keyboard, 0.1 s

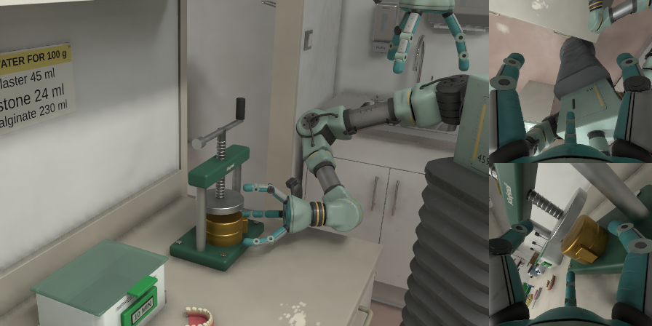R 28 553 1113, -100 0 -8, -1 100 7, 124, tips 0 -70 147, 61 35 147, -61 35 146. L 331 158 985, 0 100 0, -33 0 94, 142, tips 0 82 147, 71 -41 147, -71 -41 147. Camera 643, 1 36 93, 100 -4 0

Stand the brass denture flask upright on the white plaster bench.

R> a8 s1
